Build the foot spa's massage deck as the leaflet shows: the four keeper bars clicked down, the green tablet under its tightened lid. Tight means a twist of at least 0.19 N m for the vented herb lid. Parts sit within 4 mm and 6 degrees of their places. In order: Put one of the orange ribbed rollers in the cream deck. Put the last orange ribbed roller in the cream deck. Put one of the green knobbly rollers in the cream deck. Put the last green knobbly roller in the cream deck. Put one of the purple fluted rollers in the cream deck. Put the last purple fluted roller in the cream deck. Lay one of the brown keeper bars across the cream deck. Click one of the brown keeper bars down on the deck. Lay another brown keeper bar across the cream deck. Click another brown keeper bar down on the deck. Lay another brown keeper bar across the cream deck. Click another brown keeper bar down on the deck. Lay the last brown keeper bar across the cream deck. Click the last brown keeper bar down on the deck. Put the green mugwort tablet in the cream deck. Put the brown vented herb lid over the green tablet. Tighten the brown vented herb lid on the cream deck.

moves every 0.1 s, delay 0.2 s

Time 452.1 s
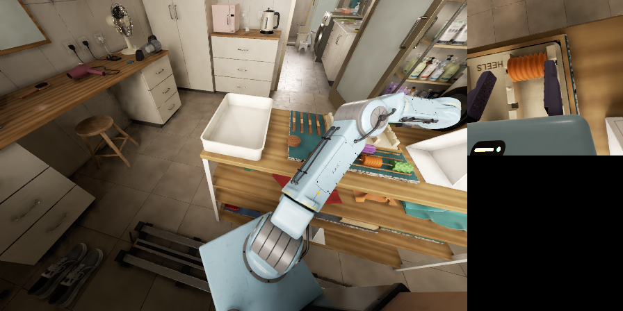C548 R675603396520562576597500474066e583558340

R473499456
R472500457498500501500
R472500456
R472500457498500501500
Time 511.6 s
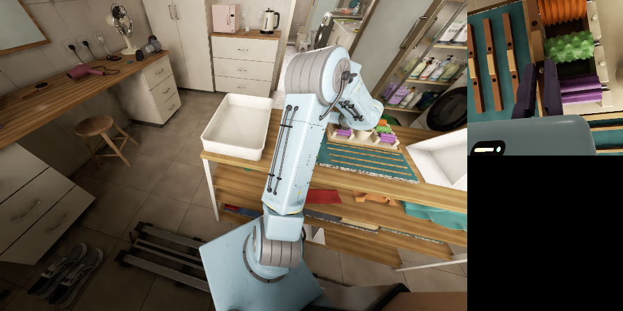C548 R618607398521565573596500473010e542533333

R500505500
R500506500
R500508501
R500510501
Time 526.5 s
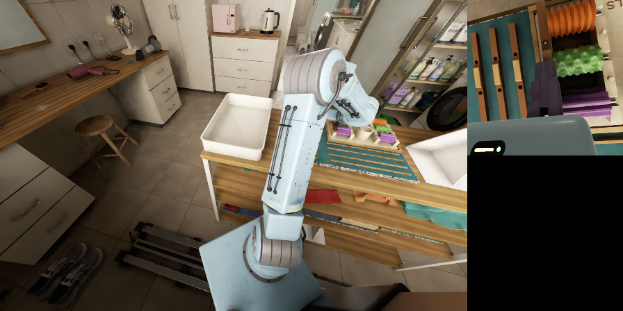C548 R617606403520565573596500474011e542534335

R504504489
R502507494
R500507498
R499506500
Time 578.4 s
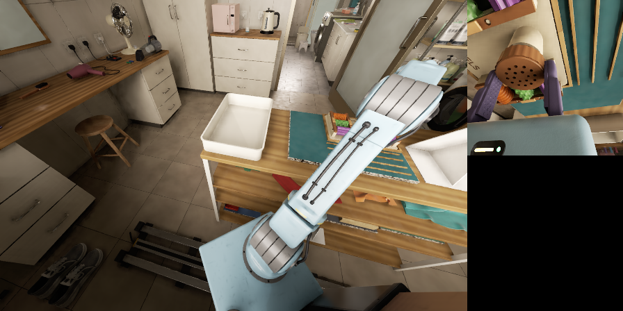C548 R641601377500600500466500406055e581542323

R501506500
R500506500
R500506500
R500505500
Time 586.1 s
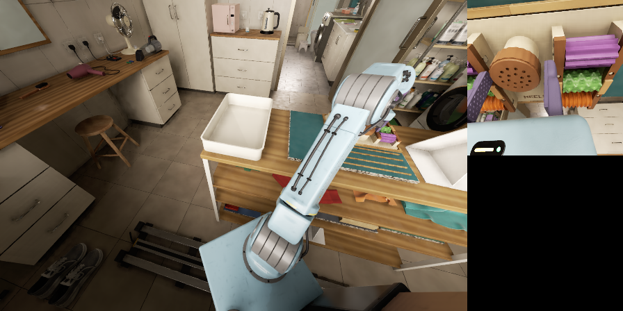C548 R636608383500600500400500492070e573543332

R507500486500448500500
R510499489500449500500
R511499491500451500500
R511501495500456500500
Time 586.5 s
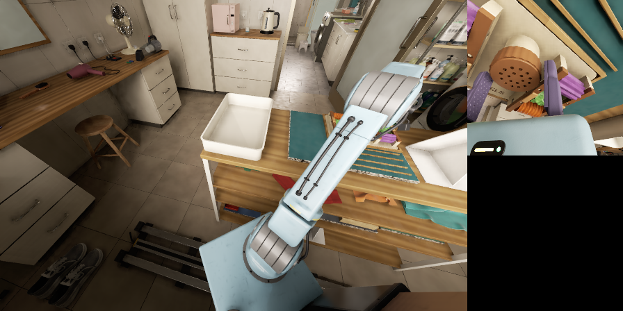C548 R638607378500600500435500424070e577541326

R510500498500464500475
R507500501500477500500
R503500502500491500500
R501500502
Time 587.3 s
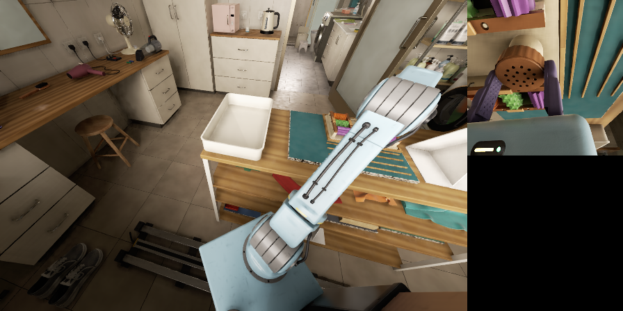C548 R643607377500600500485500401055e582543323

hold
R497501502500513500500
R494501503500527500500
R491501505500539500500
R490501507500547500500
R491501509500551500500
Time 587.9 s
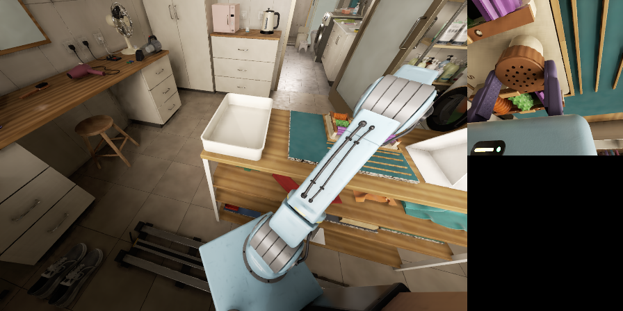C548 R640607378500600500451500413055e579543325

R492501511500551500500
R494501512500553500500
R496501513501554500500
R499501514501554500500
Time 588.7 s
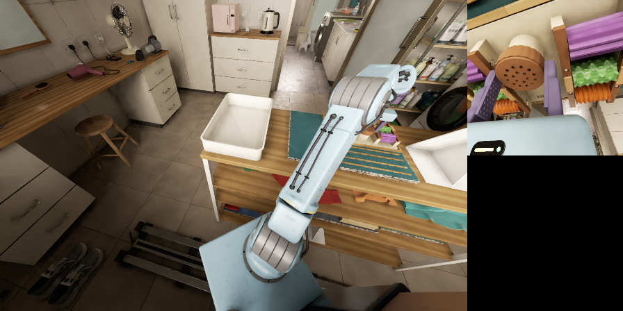C548 R638608387500600499414501551055e573548339

R510501509501555500500
R512501507501554500500
R513501504500554500500
R513501502501553500500
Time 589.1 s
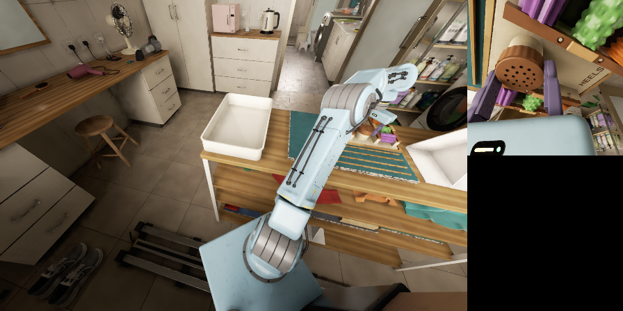C548 R642608390500600499480501598055e574556345

R512501499501554500500
R512501497501554500500
R511501495501554500500e503512509
R509501493500554500500
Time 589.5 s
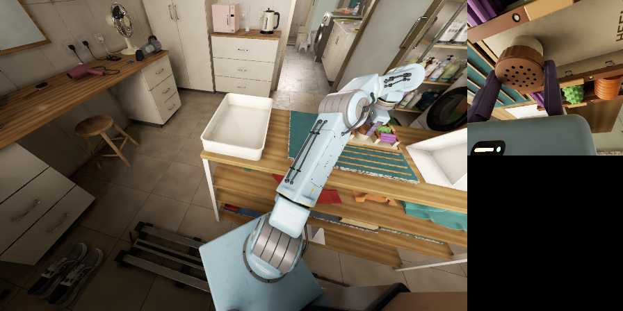C548 R648608389500600500557501582055e577562349

R507501491500555500500
R504501489500555500500
R502501489500554500500
R499501489500555500500
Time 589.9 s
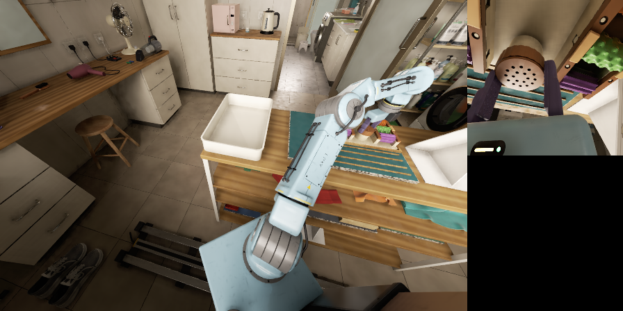C548 R651608385499600500599501514055e577565352

R497501489500555500500
R494501490500554500500e486510514
R492501491500555500500
R490501493500555500500
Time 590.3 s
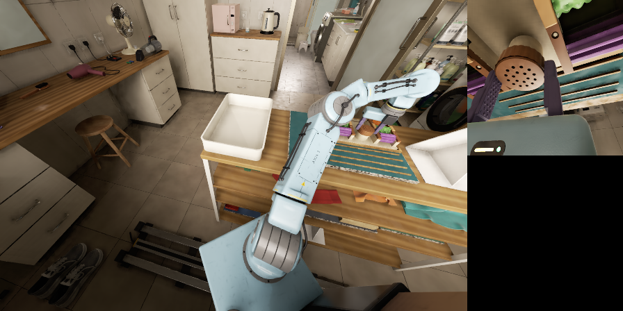C548 R649608379500600500572500430055e572567356

R489501495500555500500
R490500497500546500500
R492500499500536500500
R496500499500522500500
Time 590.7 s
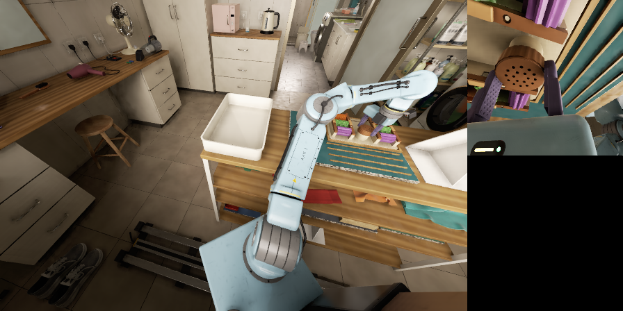C548 R644608377500600500507500400055e565573362

R499500500
R500500500500504500500
R500500500500499500500
hold
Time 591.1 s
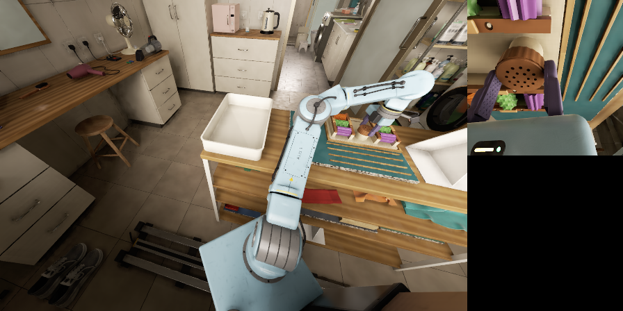C548 R643608377500600500495500400056e564574364

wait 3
R499500500500503500500
R498500500500507500500
R497500500500510500500
R498500500500510500500
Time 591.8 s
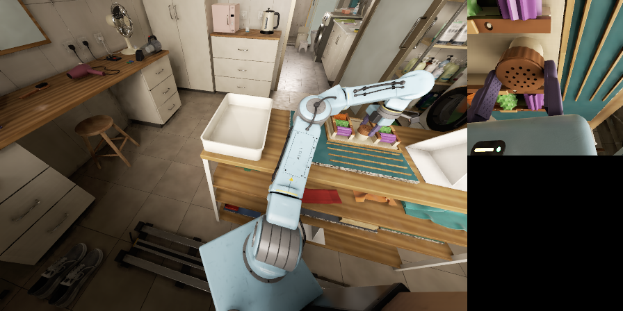C548 R643608377500600500494500400056e564575364

R499500500500507500500
hold
hold
R500500499500502500514
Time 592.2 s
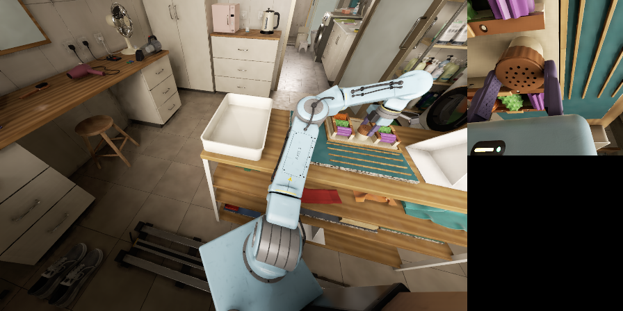C548 R643608377500600500484500401056e564576365

hold
hold
hold
hold
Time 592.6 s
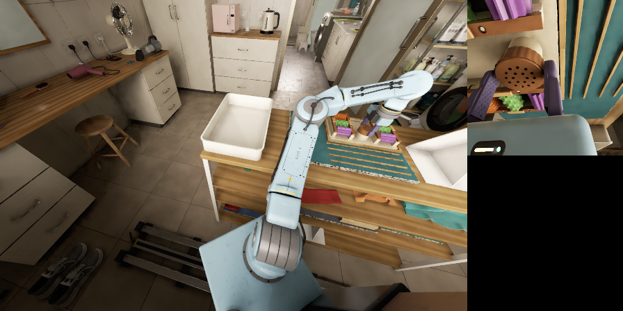C548 R643608377500600500483500402070e564576365

hold
R500488499
R498476497
R494464492
R489458488
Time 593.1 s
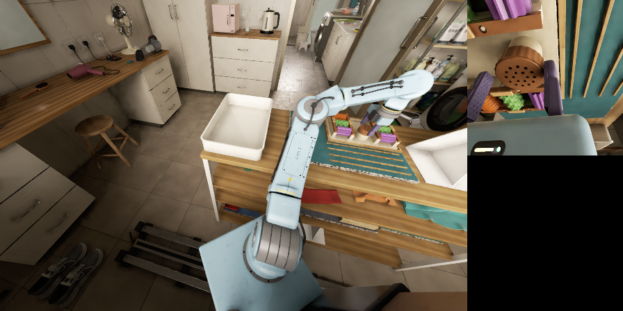C548 R642605376500600500482500402070e564572363

R485460484
R483469484
R486479487
R491487491
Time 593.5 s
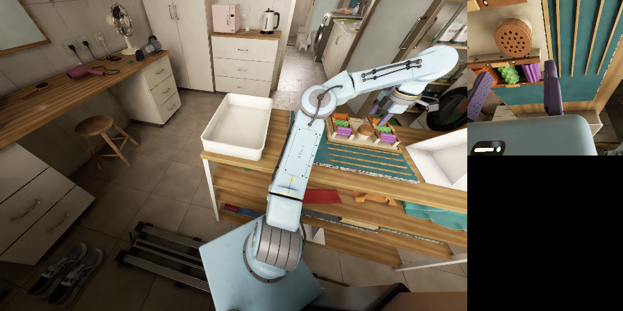C548 R637588371501600500482500402070e559560357

R496494496
hold
hold
hold
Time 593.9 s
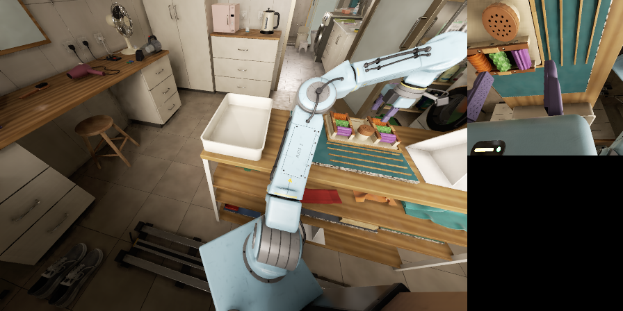C548 R634583368500600500482500402070e557557356

hold
hold
hold
hold
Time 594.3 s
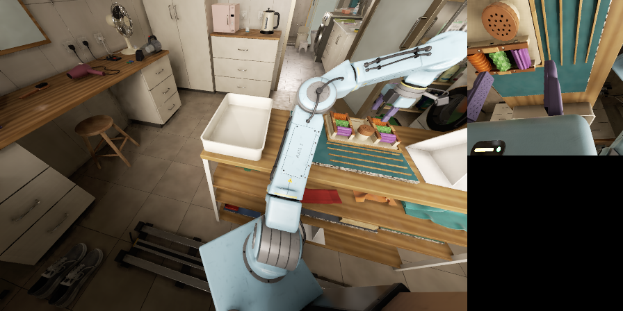C548 R634583368500600500482500402070e557557356

hold
hold
hold
hold
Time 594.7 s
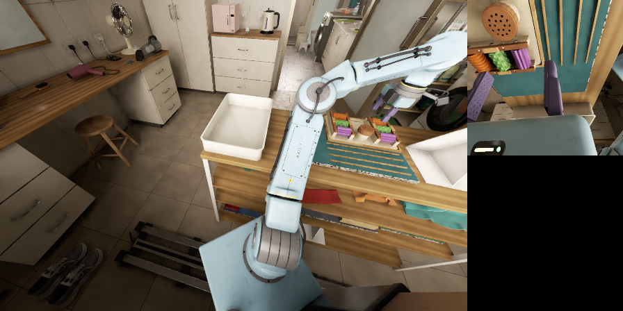C548 R634583368500600500482500402070e557557356

done
